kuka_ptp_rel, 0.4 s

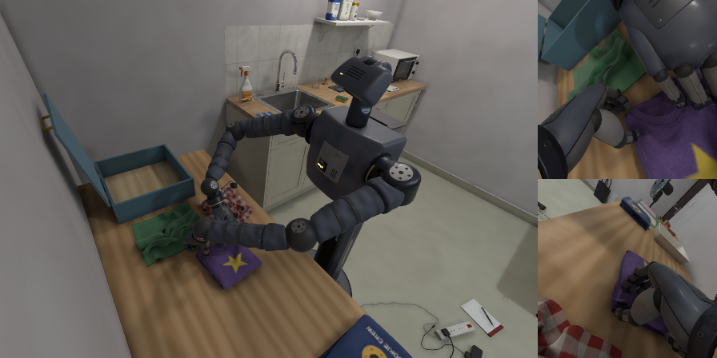R joints 59 49 -87 92 116 -49 -77, 448 -131 834, -2 16 -99, -14 98 16, 41, tips 14 19 125, 21 75 125, 4 75 126, -13 76 122, -27 77 109. L joints 71 -5 -93 42 97 -52 -41, 582 -111 836, -2 15 -99, -14 98 16, 41, tips 15 -19 124, 21 -75 126, 4 -75 126, -13 -76 122, -27 -77 110. Torso joints 741. Base. Camera 743 496 1690, -46 -64 -62, -85 53 9

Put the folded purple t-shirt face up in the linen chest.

R: PTP_REL {A1 -1.61, A2 -0.97, A3 0.26, A4 -2.04, A5 0.11, A6 0.33, A7 -1.88}
R: GRIP(41.6)
L: PTP_REL {A1 -1.66, A2 -0.98, A3 0.36, A4 -2.57, A5 -0.18, A6 0.68, A7 -2.02}
L: GRIP(41.2)
